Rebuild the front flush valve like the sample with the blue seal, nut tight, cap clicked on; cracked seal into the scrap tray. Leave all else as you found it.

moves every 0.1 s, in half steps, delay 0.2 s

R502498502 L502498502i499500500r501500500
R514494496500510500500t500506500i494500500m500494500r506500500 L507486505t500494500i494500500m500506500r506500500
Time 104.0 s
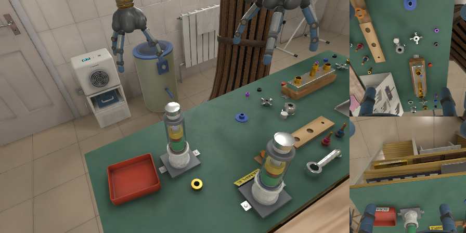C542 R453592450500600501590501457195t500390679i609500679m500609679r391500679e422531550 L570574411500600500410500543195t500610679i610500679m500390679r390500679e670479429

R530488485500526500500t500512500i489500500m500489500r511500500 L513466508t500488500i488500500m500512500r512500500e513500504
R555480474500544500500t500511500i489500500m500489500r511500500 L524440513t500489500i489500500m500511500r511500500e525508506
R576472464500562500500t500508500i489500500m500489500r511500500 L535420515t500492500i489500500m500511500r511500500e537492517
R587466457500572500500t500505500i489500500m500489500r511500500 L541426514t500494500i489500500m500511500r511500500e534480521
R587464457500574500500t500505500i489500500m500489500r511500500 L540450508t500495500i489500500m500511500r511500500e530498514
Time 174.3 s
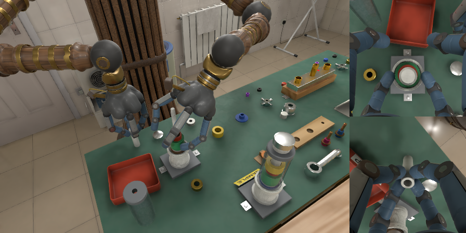C542 R451629380500600500588500548015t500482677i518500677m500517677r483500678e347548391 L487614357441574469420453538083t500556679i553500679m500453679r453500679e573574473

Lt500508500i505500500m500505500r505500500
Lt500506500i506500500m500505500r505500500
Lt500503499i505500500m499506499r506499499
Li505500500m498507498r507497499
Li505500500m497508498r508496498
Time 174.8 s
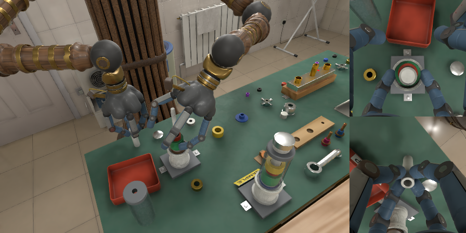C542 R451629380500600500588500548015t500482677i518500677m500517677r483500678e347548391 L487614357441574469420453538091t500569680i561500680m501458680r457501680e573574473

Li505500499m495508497r508495497
Li505500499
hold
Rt500506497i487502493m500488494r515499492 Lm496505498
Rt500503499i494501497m500495498r506500497 Lr505496498
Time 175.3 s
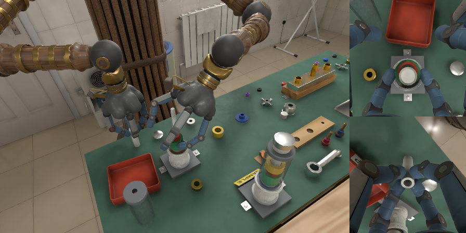C542 R451629380500600500588500548015t500482677i518500677m500517677r483500678e347548391 L487614357441574469420453538090t500569679i568500679m502460680r459501680e573574473

Rt500499500i501500500m500501500r499500500
Rr499500500
Rt500498499i501500499m500501499r498500499
Rt500498499i502500499m500502499 Lm497506498
Rt500496500i504500500m500505500r495500500
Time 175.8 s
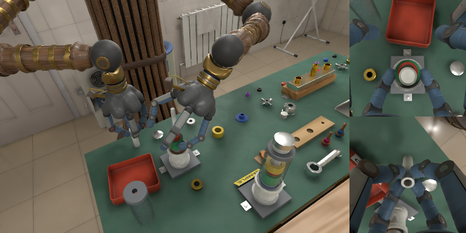C542 R451629380500600500588500548018t500480678i520500678m501519678r482500678e347548391 L487614357441574469420453538091t500569679i570500679m502459680r459501680e573574473

Rt500494501i507500501m500507501r492500501
hold
Rt500497501m500504501
Rt500498501i502500501
R498482502m500502501 L498490502
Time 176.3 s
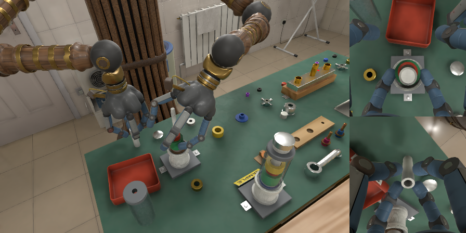C542 R451629380500600500588500548031t500474678i526500678m501525678r474500678e347548391 L487614357441574469420453538090t500569679i570500679m502459680r459501680e573574473

R498462502 L498480502
R499452494502504490500 L500460502e508478489
R499454482505510479500 L500440502e514468486
R500462470508514471500 L498422502e513462482
R500472460511516466500 L496412503500500500500e513458480
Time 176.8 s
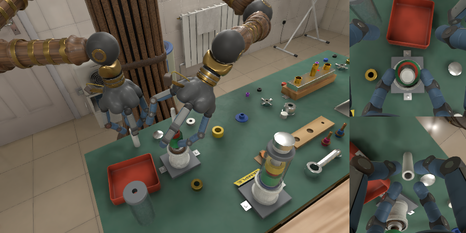C542 R451623379503600501588497547035t500472679i528500679m501527679r473500678e345546391 L487610357441574469420453538090t500569679i570500679m502459680r459501680e574571472

R499478454511516464500 L498408502e513454478
R501482453511516462500 L500408502e511454478
R501484453509516462500 L502408502e509452476
R501486453509518464500 L502410502e507454479
R501484453511518464500 L517432504e508466489
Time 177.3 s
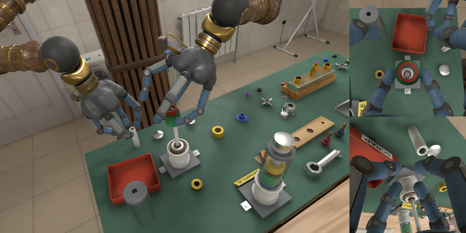C542 R452615368534594507588466532035t500472679i528500679m501527679r473500678e330555401 L487587357441575468420453538090t500569679i570500679m502459680r459501680e578560468

R503486453511516464500 L541462502e513482506
R503488453509516464500 L565502500e513504520
R503486453509518464500 L577538501e511522531
R504486459509516466500 L577562503e507534533
R503488465508514471500 L569570504e503536532
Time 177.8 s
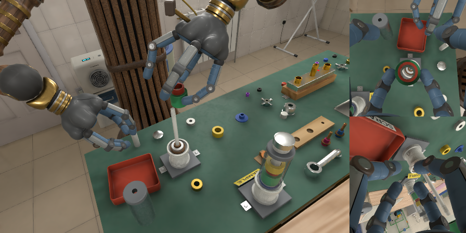C542 R453611355564576508575435514035t500472679i528500679m501527679r473500678e325570413 L495573357441575468420453538090t500569679i570500679m502459679r459501680e582552468

R501492478503510481500 L559578503e498538527
R501494494501504492500 L555582502e493538523
R500498502 L547586501e489538518
L541588502e488536516
L533592501e484536513
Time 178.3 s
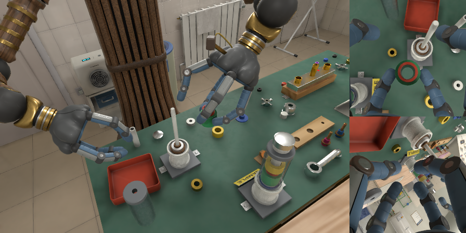C542 R454608347580560505560420503035t500472679i528500679m501527679r473500679e327580419 L513593356441574469421452538090t500569679i570500679m502459680r459501680e583563477

L527592502e481536509
L521594503e479536505
L514594502e476536504
L508580501e478530499
L504562501e481522497
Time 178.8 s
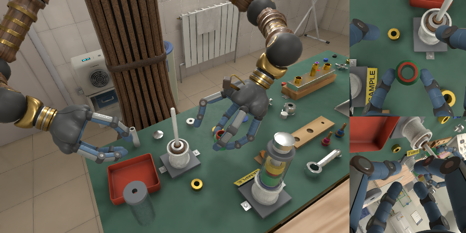C542 R454608347580560504560420503035t500472679i528500679m501527679r473500679e327580419 L522619356441574469421452538090t500569679i570500679m502459679r459501680e579573482

L501542504e487514496
L499526504e489508496
L500516502e493504493
L500508502
L500502502
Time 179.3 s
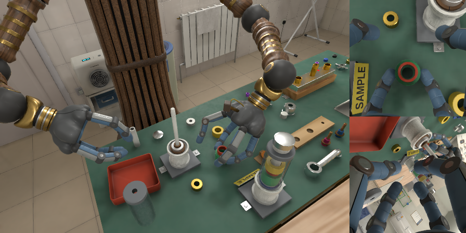C542 R454608347580560504560420503035t500472679i528500679m501527679r473500679e327580419 L523635356441574469421453538090t500569679i570500679m502459679r459501680e575579483

hold
hold
Lm500497499r497500499
hold
Lr497500499
Lm500496500r496500500
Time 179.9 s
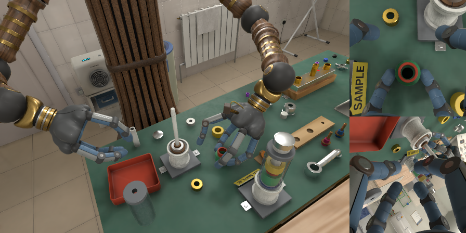C542 R454608347580560504560420503035t500472679i528500679m501527679r473500679e327580419 L523637356441574469420453538092t500569679i570500679m502458679r458501679e575580483

Lm499495501r495500501
Lr495499500
Lm499496500r497499500
Lm499498500
hold
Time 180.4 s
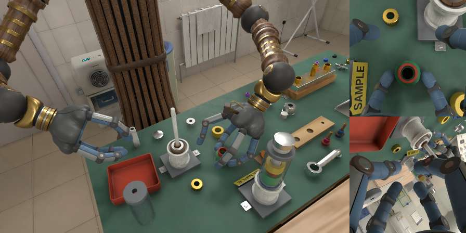C542 R454608347580560504560420503035t500472679i528500679m501527679r473500679e327580419 L523637356441574469420453538097t500569679i570500679m501452679r452501679e575580483

Lm499499500
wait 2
L514480510
L527462516498502498500
L529456520487512494500
L521460521474526488500
L513466518461540480500e515494522
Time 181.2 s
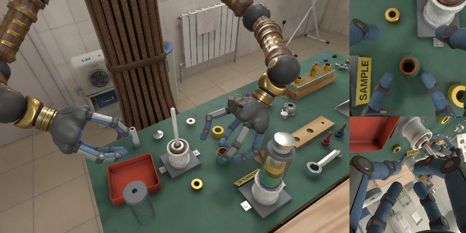C542 R454608346580560504560420503035t500472679i528500679m501527679r473500679e327580419 L527631358442575468420455540100t500569679i570500679m500450679r451501679e577578485

L502470516451550473500e511496523
L498472516447554471500e507502523
L499474518447554471500e506506523
L497474519447554471500e504508524
L496474517447554471500e503506522
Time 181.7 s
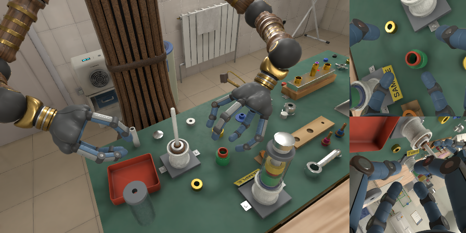C542 R454608347580560504560420503035t500472679i528500679m501527679r473500679e327580419 L529623362443572461442497581100t500569679i570500679m500450679r451500679e581578493

L496474517447554471500e503506518
L496474517447554471500e500506516
L496474517447554471500e500506514
L496474517447554471500e500506512
L494474517447556471500e499506508
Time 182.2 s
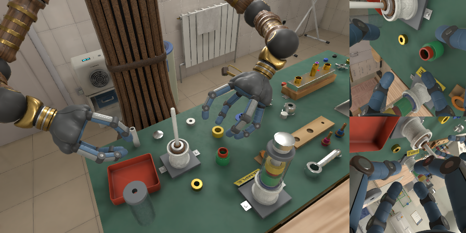C542 R454608347580560504560420503035t500472679i528500679m501527679r473500679e327580419 L529616366440567456494551586100t500569679i570500679m500450679r451500679e582580500

L496474517448554473500e499504506
L496476515450550475500e498502502
L498478512458542478500
L499486508476526485500
hold
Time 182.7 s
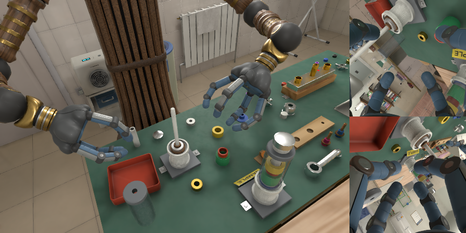C542 R454608347580560504560420503035t500472679i528500679m501527679r473500679e327580419 L528609370434561455545579542100t500569679i570500679m500450679r451500679e582582505

hold
hold
Lt500495502i498499502m500501501r500499501
Lt500473505i490498506m500505505r505499505
Lt500445502i476496510m499512508r511497509
Lt500426489i469496508m499514508r514497508
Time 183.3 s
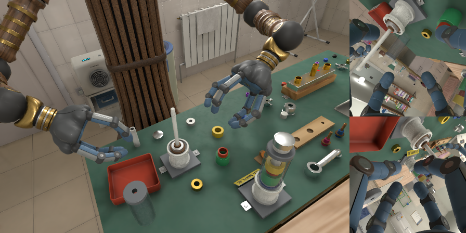C542 R454608347580560504560420503035t500472679i528500679m501527679r473500679e327580419 L528608371433560456551580533098t500568679i570500679m500450679r451500679e582582505

Lt500431476i471497504m499512504r512497504
Lm500508501
Lt500481486m500506500r506500500
Lt500496496i494500499m500505499r505500499
Lt500504503i493501491m500514489r508501490
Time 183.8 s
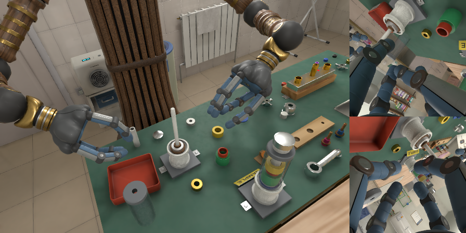C542 R454608347580560504560420503035t500472679i528500679m501527679r473500679e327580419 L528608371433560456551580533000t500477664i537495690m499464689r464496689e582582505

Lt500517512i494503471m501507470r506503470
Lt500522515i503504452m501501451r501503452
Lt500520514i510503458m501496452r490502456
Lm500500470r489501479
Lt500508504i506501493m500495490
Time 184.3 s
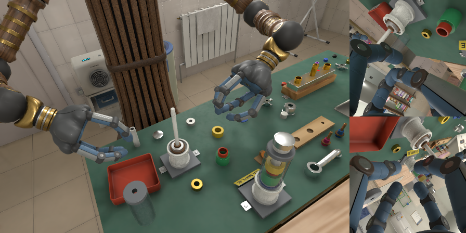C542 R454608347580560504560420503035t500472679i528500679m501527679r473500679e327580419 L528608371433560456551580533000t500481667i522498659m500466667r478499658e582582505

Li504501496m500497496r496500497
Li502500496
Rt500503500i500501501m499500501r499500501 Li501500497
Rt500514499i500502504m499500504r499501504
Rt500538492i503504508m499503508r497502508
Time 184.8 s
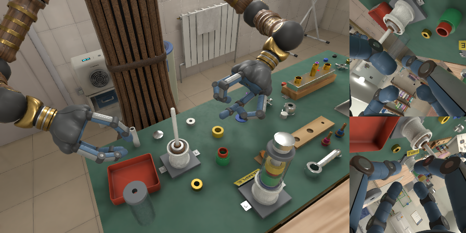C542 R454608347580560504560420503035t500472679i528500679m501527679r473500679e327580419 L528608371433560456551580533014t500500678i534500633m500466632r467500633e582582505

Rt500547484i501504507m499501508r499503508
Rt500537483i502503506m499502506r498503506
Rt500518489i502502503m500501503r498502503
Rt500507495i499501501m500500501r501501501
Rt500502498i498500499m500502500r503500499
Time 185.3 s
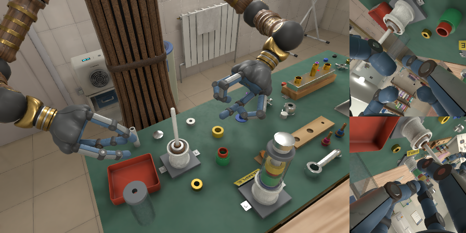C542 R454608347580560504560420503000t500520666i532504689m499532689r468503689e327580419 L528608371433560456551580533015t500500678i534500632m500466632r466500632e582582505

Rt500498502i492498491m500492491r511499490
Rt500488509i490496470m501492469r505497470
Rt500481513i501496451m501496451r495497452
Rt500482512i513497455m501504452r488498459
Rt500478514m501497466r488499478
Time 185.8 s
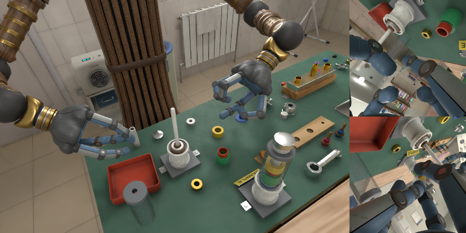C542 R454608347580560504560420503000t500523665i521503677m499529681r480502677e327580419 L528608371433560456551580533015t500500678i534500632m500466632r466500632e582582505

Rt500494502m500504486
Rt500494502i504500498m500504496r496500496
Rt500495503m500502497r498500496
Li493500502
hold
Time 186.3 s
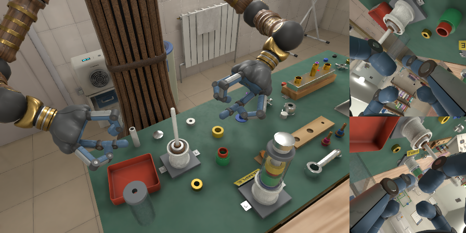C542 R454608347580560504560420503010t500503676i533500632m500533633r467500635e327580419 L528608371433560456551580533015t500500678i534500632m500466632r466500632e582582505

Li493500502
Li493500502
Li493500502
Li493500502
Li492500501
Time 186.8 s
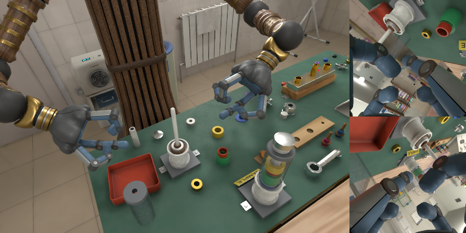C542 R454608347580560504560420503014t500500679i534500632m500534632r466500633e327580419 L528608371433560456551580533015t500500678i526500635m500466632r466500632e582582505

Li492500501
Li492500501
Li492500501
Li492500500
Li492500500
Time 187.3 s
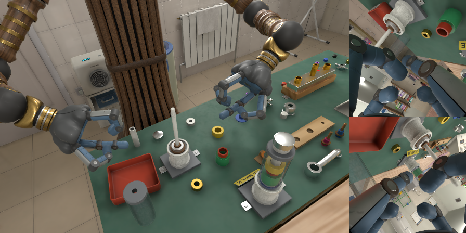C542 R454608347580560504560420503014t500500679i534500632m500534632r466500633e327580419 L528608371433560456551580533015t500500678i514500638m500466632r466500632e582582505

Li492500500
Ri493500502 Li492500500
Li492500499
Ri493500502 Li492500499
Ri493500502 Li492500499
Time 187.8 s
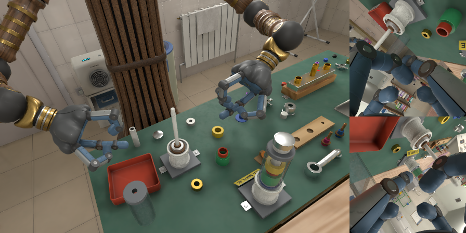C542 R454608347580560504560420503014t500500679i533500633m500534632r466500633e327580419 L528608371433560456551580533015t500500678i502500639m500466632r466500632e582582505

Ri493500502 Li492500499
Ri493500502 Li492500498
Ri492500501 Li492500498
Ri492500501 Li492500498
Ri492500501 Li492500498
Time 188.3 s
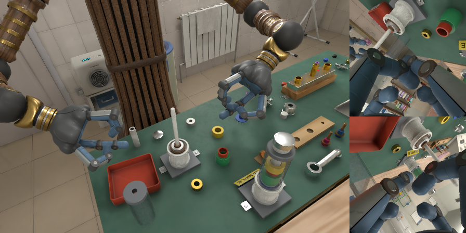C542 R454608347580560504560420503014t500500679i521500637m500534632r466500633e327580419 L528608371433560456551580533015t500500678i490500638m500466632r466500632e582582505

Ri492500501 Li495500500
Ri492500500 Li497500502
Ri492500500 Li498500503
Ri492500500 Li499500503
R509504507i492500500e507512491 L490504499i499500504e499514492
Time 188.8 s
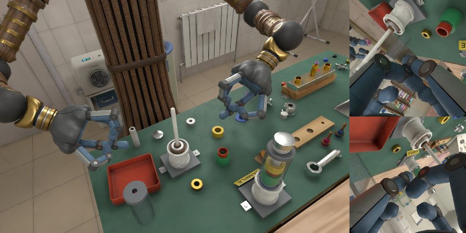C542 R454608347580560504560420503014t500500679i509500639m500534632r466500633e327580419 L528608371433560456551580533015t500500678i482500640m500466632r464500633e582582505

R524514513i492500499e515518492 L473514496i500500505e494520487
R543526520i492500499e525518492 L452526489i501500505e485520480
R563536527i492500499e538518494 L433536482e474518476
R573546532i492500499e544524494 L422546481e470524472
R576546533i492500498e545524493 L422548479e469524470
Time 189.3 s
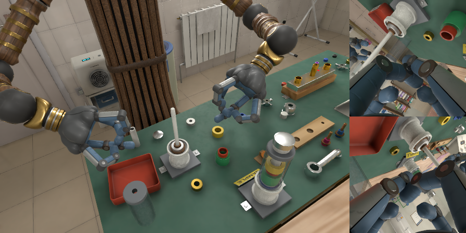C542 R460611349580560504560420503014t500500679i497500639m500534632r466500633e329583418 L522611369433560456550580533015t500501679i482500647m500466632r466500632e581585503

R563540527i492500498e542520494 L435540481e472520472
R547530517i492500498e534514495 L451530485e476514475
R532520511i492500498e527508494 L468520489e483508480
R521512505i494500500e519504493 L478512491e490504485
R512506502i496500501 L487508494e492502489
